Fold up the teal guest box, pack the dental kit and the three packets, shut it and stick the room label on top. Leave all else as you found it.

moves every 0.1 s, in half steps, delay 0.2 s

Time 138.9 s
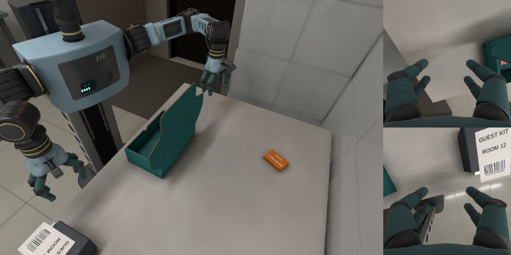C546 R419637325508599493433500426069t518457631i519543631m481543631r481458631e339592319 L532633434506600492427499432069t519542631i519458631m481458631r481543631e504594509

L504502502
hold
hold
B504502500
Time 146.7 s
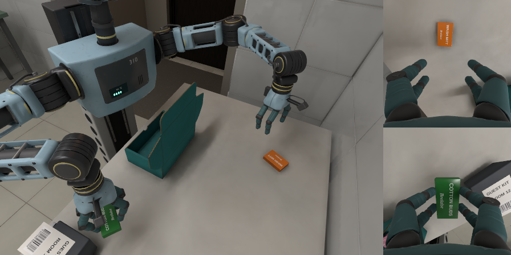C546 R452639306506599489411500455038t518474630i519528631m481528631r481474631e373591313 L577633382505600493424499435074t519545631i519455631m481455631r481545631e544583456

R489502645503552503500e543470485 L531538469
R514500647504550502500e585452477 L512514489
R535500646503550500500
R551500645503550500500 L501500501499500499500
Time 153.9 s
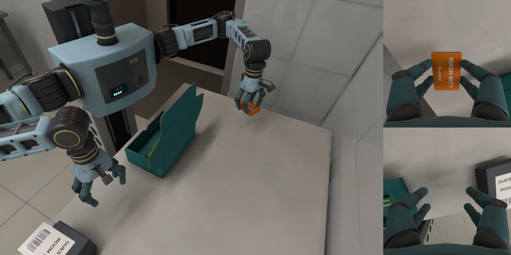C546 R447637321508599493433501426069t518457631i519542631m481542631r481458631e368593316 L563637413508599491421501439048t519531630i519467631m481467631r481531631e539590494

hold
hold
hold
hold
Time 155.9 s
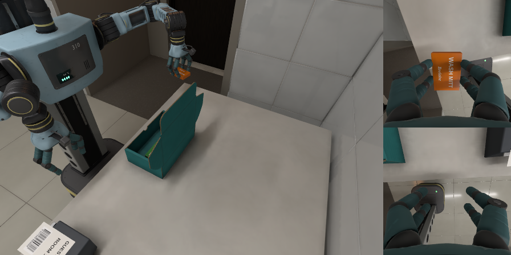C546 R411636345510599495451500413069t518457631i519542631m481542631r481458631e336593321 L491636471508599493437500422048t519531630i519467631m481467631r481531631e455595543

hold
hold
hold
R494498501
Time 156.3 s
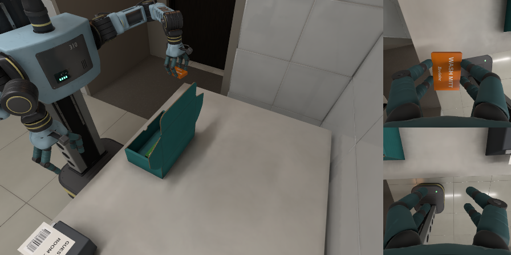C546 R411637345510599495452500412069t518457631i519542631m481542631r481458631e335593321 L490637473508599494438500422048t519531630i519467631m481467631r481531631e452595544

hold
hold
L492500452500522500500
L484498401500544500500
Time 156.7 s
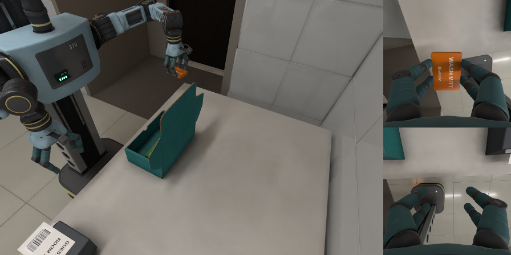C546 R410636346510599495452500412069t518457631i519542631m481542631r481458631e334593322 L489636473508599494438500422048t519531630i519467631m481467631r481531631e452595544

L479498363500560500500
L477500346500566500500
L476500344498568501500e571460381
L475500343497570499500e562464372
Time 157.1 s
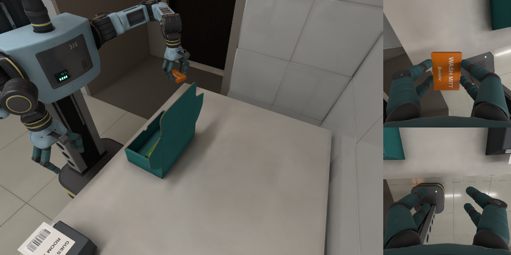C546 R411636346510599495452500412069t518457631i519542631m481542631r481458631e334593322 L488636461507600493424500435048t519531630i519467631m481467631r481531631e459591536

L476498344497570499500
L476498344497570499500
L476500344497570499500
L476502344496570500500
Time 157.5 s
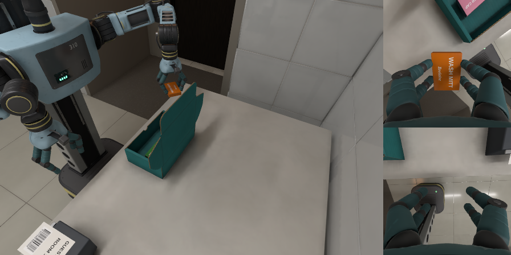C546 R411637345510599495452500412069t518457631i519542631m481542631r481458631e334593321 L485636435503600491405500468048t519531630i519467631m481467631r481531631e470585515

L479512345496572500500
L480522347497572499500
L485536348497574499500e481524346
L488544358497570499500e469530353
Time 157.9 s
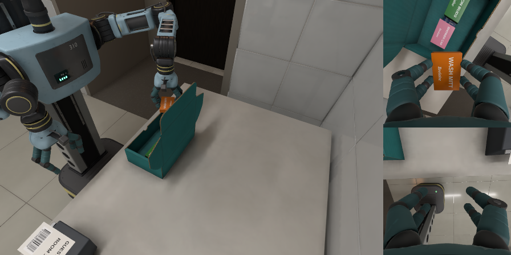C546 R411637345510599495452500412069t518457631i519542631m481542631r481458631e334593322 L482637410499600491400499507048t519531630i519467631m481467631r481531631e474584491

L491536400497552499500e472524395
L493520447
hold
hold
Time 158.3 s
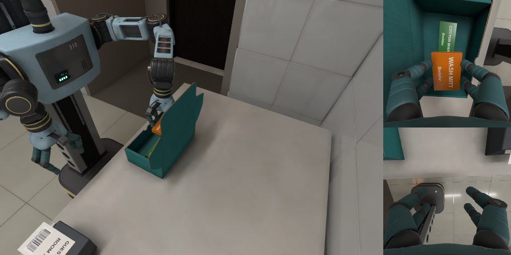C546 R411637345510599495452500412069t518457631i519542631m481542631r481458631e334593322 L480642389495600492409499541048t519531630i519467631m481467631r481531631e471588467

hold
hold
hold
L501542502
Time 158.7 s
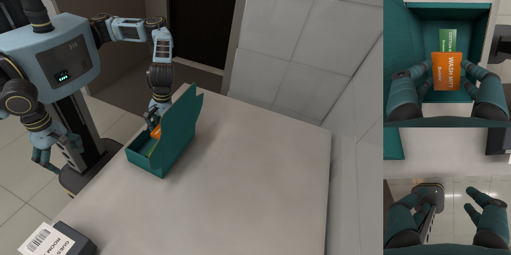C546 R411637345510599495452500412069t518457631i519542631m481542631r481458631e334593322 L479644385495599491412500548048t519531630i519467631m481467631r481531631e470589465

L501582502
L501590502
L499570503t500488497i500521495m500520495r500481495
L497536504t500496499i500507499m500507499r500493499
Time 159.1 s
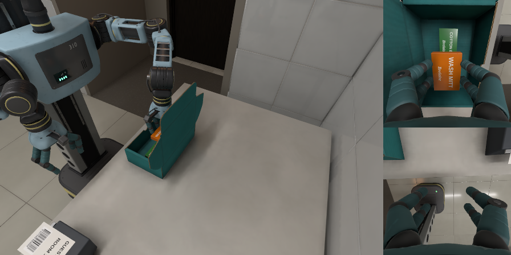C546 R410637345510599495452501412069t518457631i519542631m481542631r481458631e334593322 L480649384495599491412500548048t519531630i519467631m481467631r481531631e470591465

L497516504t500501500i500499500m500499500r500501500
Lt500503500i500497500m500497500r500503500
Lt500505500i500495500m500495500r500505500
Lt500506500i500494500m500494500r500506500
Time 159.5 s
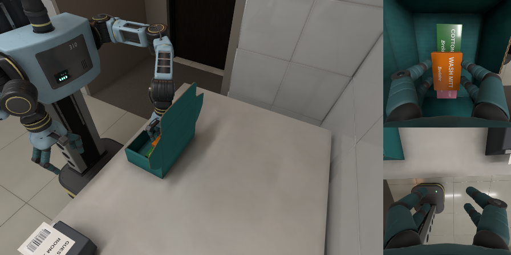C546 R410637345510599495452501412069t518457631i519542631m481542631r481458631e334593322 L480658384495599491412500548050t519532630i519466631m481466631r481533631e470595465

hold
Lt500503501i500499500m500498500
Lr500501500
Lm500501500
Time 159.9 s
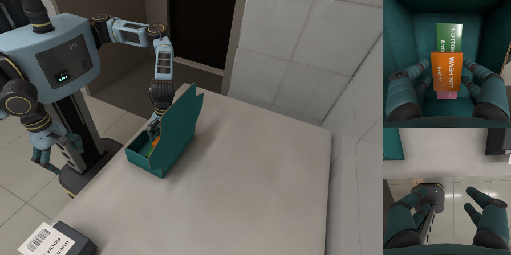C546 R411637345510599495452501412069t518457631i519542631m481542631r481458631e334593322 L480659384495599491412500548062t519538630i519460631m481461631r481538631e471596465

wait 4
L500498504
hold
hold
hold
R537466514500474496500t500507500i500494500m500494500r500506500 L499450503
R575432525499448489500t500513500i500488500m500488500r500512500 L500406509t500494500i500506500m500506500r500494500
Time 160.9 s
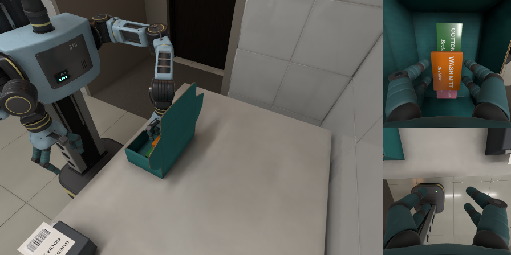C546 R411637345510599495452501412069t518457631i519542631m481542631r481458631e334593322 L480658384495599491412500548063t519539631i519461631m481461631r481539631e471595465

R605406533498428488500t500513500i500488500m500488500r500512500 L508384535496500502500t500488500i500512500m500512500r500488500
R614398538497420486500t500512500i500488500m500488500r500512500 L517394568495500503500t500488500i500512500m500512500r500488500
R617396538498418483500t500501500i500497500m500497500r500503500 L524412601493500504500i500508500m500508500r500493500
R618398536500418479500t500506499i500490498m500490498r500510498 L529424623491500505500t500495499i500508499m500508499r500492499
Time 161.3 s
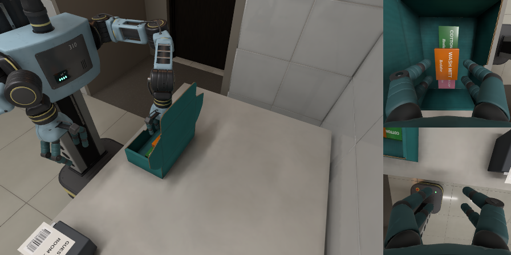C546 R420629348514599498472502404050t518468631i519534631m481534631r481466631e343589321 L480647386495599491412500548054t519535631i519465631m481465631r481535631e471591467

R614404524502418471500t500504500i500495500m500495500r500505500 L530432634492500507500t500497500i500504500m500504500r500496500
R609414511505420463500t500504500e558482514 L532436637490500508500t500493498i500509498m500509498r500491498e503486633
R604426493509422454500t500503501i500497501m500497501r500503501e541500507 L533436635490500508500t500499500i500501500m500501500r500500501
R600434482514422447500t500504501i500496501m500496501r500504501e529512502 L535436629489502506500t500494498i500509498m500509498r500492498
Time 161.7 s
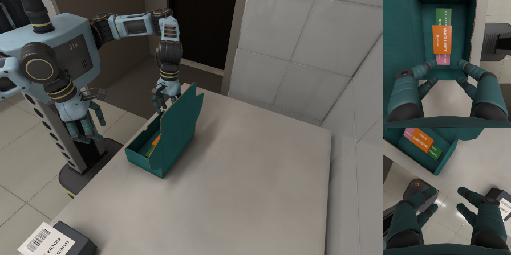C546 R439612353523597506518502402035t518474630i519525630m481525630r481475630e359582322 L485634403493599485412501548035t519526631i519475631m481475631r481525631e475586486

R598440471518422442500t500505499i500491498m500491498r500509498 L548438608486502503500t500499501i500501501m500501501r500499501
R598444467519424439500t500502500i500498500m500498500r500502500 L564438579480502502500t500495499i500508498m500508498r500492498
R601448467520426441500 L586440537472502499500t500500501i500498501m500499501r500501501
R602456474521432447500m500502501 L602444503466504496500t500496499i500508498m500508498r500492498
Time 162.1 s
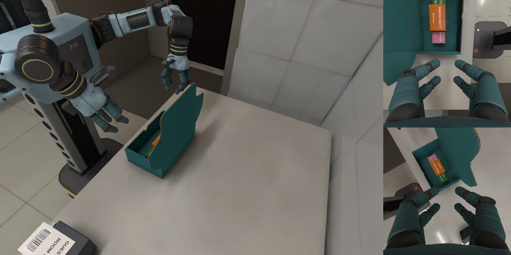C546 R457600352540588527559498420026t518479631i519521631m481521631r481479631e366582323 L491624424491597478412502548024t519521630i519481630m481481630r481520630e473585507

R607486496523450467500 L608452472463504495500t500502501i500497501m500497501r500503501
R606516519524468489500 L604468452464502497500i500497501m500497501r500503501
R579526527517484502500 L577504428479500507500
R543520520 L546536413495498516500
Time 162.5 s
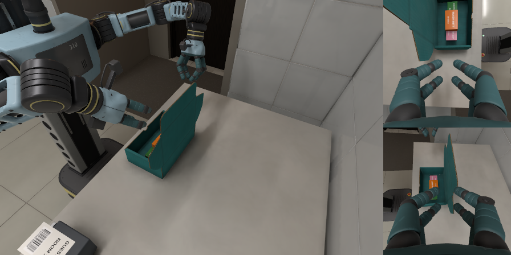C546 R473593348546571554584486447025t518479631i519521631m481521631r481479631e379586327 L506614426490592462413511549018t519518630i519484629m481484629r481516629e472586509

R514508508 L517540427502498517500
hold
L495510482501500502500
hold
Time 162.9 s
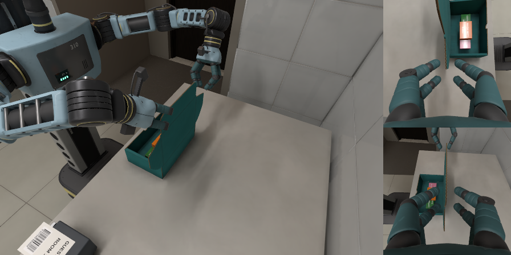C546 R484596352540567563588491453025t518479631i519521631m481521631r481479631e391586334 L517617414484588455413508548025t519521631i519480631m481480631r481521631e475587494

hold
hold
R508520518505500509500t500502499i500497499m500496499r500503499 L493520492504500507500t500498499i500503499m500503499r500497499
R518536536509500516500t500506498i500490497m500490497r500510497 L489536483507498512500t500494498i500509497m500509497r500491497
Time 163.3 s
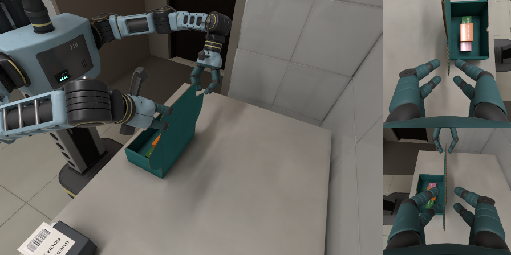C546 R484596352541567562588491453025t518479631i519521631m481521631r481479631e391586334 L516618412483588456413507548025t519521631i519480631m481480631r481521631e475588491

R522544545t500501500i500498500m500498500r500502500 L487544480t500499500i500501500m500501500r500498500
R519538540505500509500t500505498i500491497m500491497r500509497 L489540483504500507500t500495499i500508498m500508498r500492498
R510524526t500501501i500501501m500501501r500499501 L490524490t500499502i500499502m500499502r500500502
R501510515t500503500i500495499m500494499r500505499 L493510495t500497499i500505499m500505499r500495499
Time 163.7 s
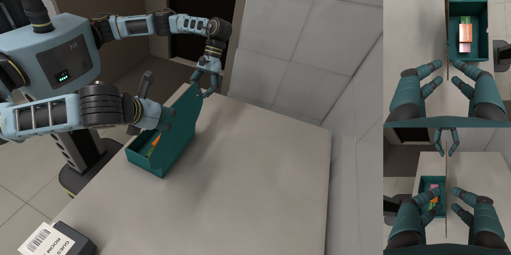C546 R486600356537567565588498452016t518483630i519515630m481515630r481485630e395588337 L515622410479588458412502548017t519517630i519484629m481485629r481516629e475589488

Rt500500502i500503502m500503502r500497502 Lt500500501i500498502m500498502r500502502
Rt500502499i500496499m500496499r500504499 Lt500496499i500506499m500505499r500495499
Rt500503501i500499502m500499502r500501502 Lt500498501i500502501m500502501r500498501
Rt500504500i500497501m500497501r500503501 L496500502t500497501i500503501m500503501r500497501
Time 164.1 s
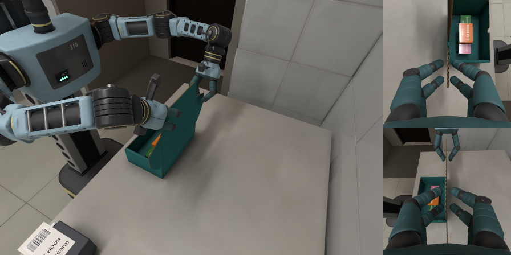C546 R488603359536567565588500452012t518484630i519513630m481512630r481487630e396589337 L515626408478588459412500548013t519515630i519486630m481487630r481513630e475591487

Ri500498501m500498501r500502501 Lt500497501i500503501m500502501r500497501
Rt500504500i500496500m500496500r500504500 Lt500496501i500504501m500503501r500496501
Rt500504500i500495500m500495500r500505500 Lt500495500i500505500m500505500r500495500
Rt500504500m500495500 Lt500494500i500505500m500505500r500495500
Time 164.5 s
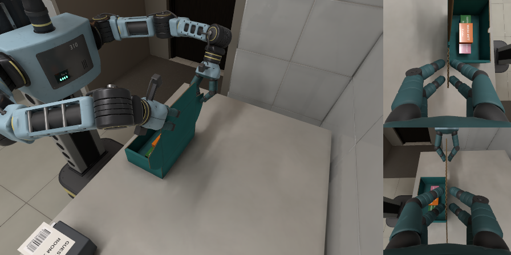C546 R488604359536567565588500452007t518488631i519511631m481511631r481488631e396589337 L515626408478588459412500548007t519513631i519489631m481489631r481511631e475591487

Rt500504500i500496500m500495500r500504500 Lt500496499i500502499r500498499
Rt500501500i500499499m500498499r500501499 Lt500493496i500510495m500509495r500489495
Rt500505497i500490495m500489495r500510495 Lt500488493i500519489m500518489r500481489
Rt500511494i500481490m500481489r500519490 Lt500485492i500524486m500523486r500476486
Rt500515492i500476486m500476485r500524486
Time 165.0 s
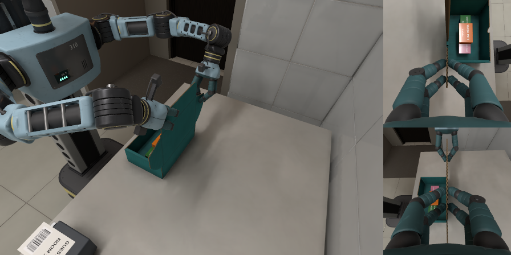C546 R488604359536567565588500452000t518492631i519508632m481508632r481491632e396589337 L514626409478588459412500548000t519508631i519492631m481492632r481508631e475591487

Rt500514493i500478487m500477486 Lr500478487
Rm500478487
Ri500479488r500523487
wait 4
R494498501
hold
hold
hold
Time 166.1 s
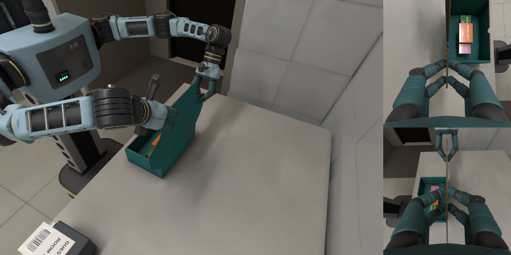C546 R488604359536567565588500452000t518493630i519506630m481506631r481493631e396589337 L514626408478588459412500548000t519507630i519494631m481493630r481507631e475591487

R490500503492500486500
R483500507485500472500
R475502512475500454500e423518442
R468506513469500444500e407524439
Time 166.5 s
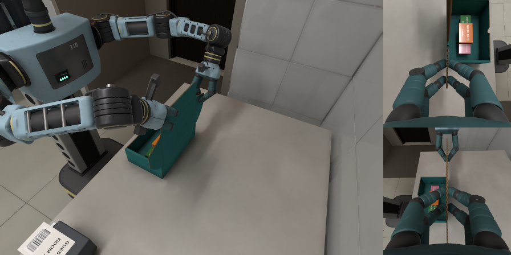C546 R488604360537567565588498452000t518493630i519506630m481506631r481493631e395589336 L515626408478588459412500548000t519507630i519494630m481493630r481507631e475591487

R465512515463500433500e395526441
R464518518460500426500
R464526518457498421500t500511494i500477487
R466532517456498419500
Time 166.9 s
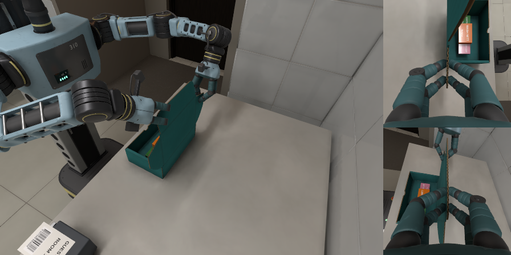C546 R484604361556563554582466454000t519495629i519508631m481505630r481492631e380593326 L514626408478588458412500548000t519507630i519494630m481493630r481507630e475591487

R469538515456498419500
R473540513456498419500
R476542511455498422500
R481540511458498427500
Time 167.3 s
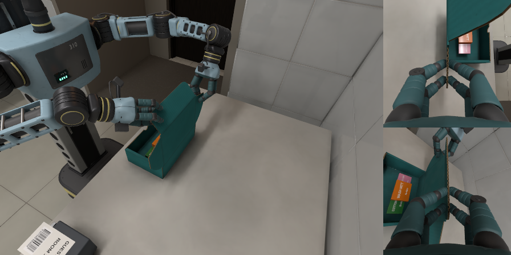C546 R480607363578547542561429465000t519495629i519508631m481506631r481493631e363599321 L514626409478588458412500548000t519507630i519494630m481493630r481507631e475591487

R483538511463498433500
R487532509469496444500t500510495m500477486
R491518505486498474500
R496500502502500508500t500508496i500482490m500482490r500518490
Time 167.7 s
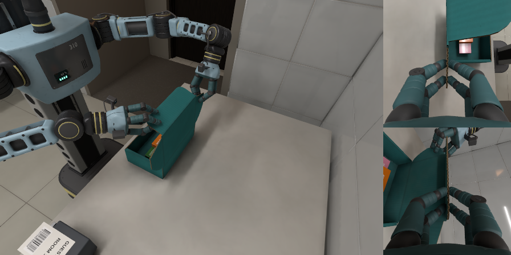C546 R478612365593515533520403489000t519495629i519508631m481506631r481493631e355608320 L514626408478588459412500548000t519507630i519494630m481493630r481507631e475591487

R502482499519502540500t500503498i500494497m500494497r500506497e514414488
R506472494531502561500t500499500i500501500m500501500r500499500e526396490
R510466492536500569500t500498500i500503500m500503500r500497500e536408499 Le500500496
R505464493537498571500t500499500i500501500m500500499r500499500
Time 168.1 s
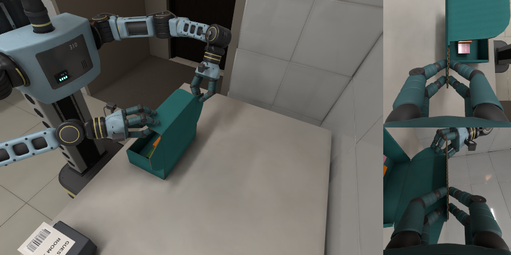C546 R477613365593512534516402491000t519494629i519508630m481507631r481493631e354609320 L514626408478588459412500548000t519507630i519494630m481493630r481507631e475591487

R474454482532498558500t500498500i500502500m500501499r500497500
R442444466522498545500t500495500i500504499m500505499r500495500
R439456447515504544500t500488501i500512500m500512500r500488500
R460480435512508555500t500488501i500512499r500489500
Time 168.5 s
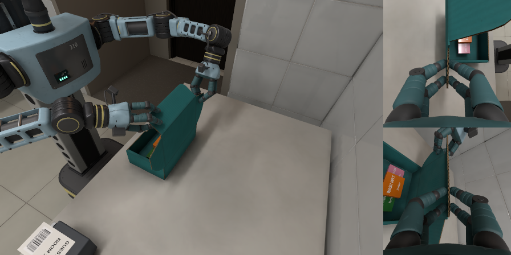C546 R478609363584538538550418473003t519492629i519512631m481510631r481491631e358597320 L515626408478588459412500548000t519507630i519494630m481493630r481507630e475591487

R492506427510512568500t500491501i500508500
R512524423508514578500i500502500r500495500
R523532421507518583500
R527536424506518586500i500498500m500499500r500500501e634452549
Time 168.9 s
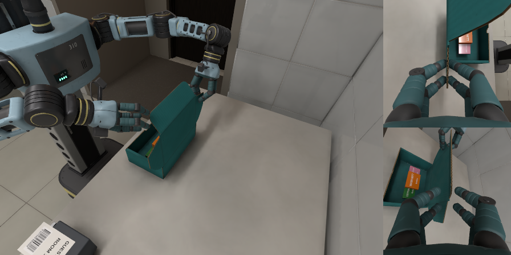C546 R470604354574554540567434465024t519481630i519521631m481519631r481481631e358593320 L514625408478588459412501548000t519507630i519494630m481493630r481507631e475591487

R526550447506516577500t500502500i500496499m500494499r500505499
R527566474505512563500t500500501i500499500m500499500r500501500
R521558493504508541500
R512536500501506522500t500499500
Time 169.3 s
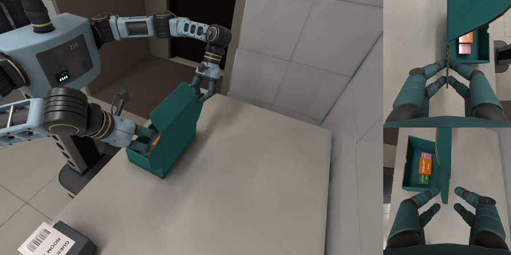C546 R474610341545580538586472457026t519479631i519521631m481521631r481478631e377586326 L515626408478588459412500548000t519507630i519494630m481493630r481507631e475591487

hold
hold
hold
hold
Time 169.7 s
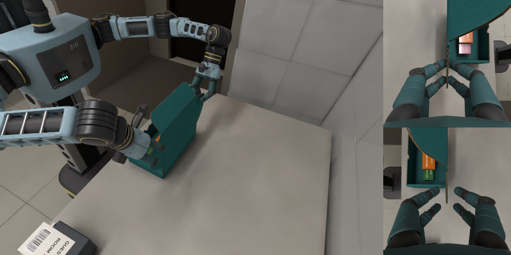C546 R476619339527588539588494453025t519479631i519521631m481520631r481480631e387586331 L515626408478588459412500548000t519507630i519494630m481493630r481507631e475591487

hold
R498500501
R498500501
R499500503
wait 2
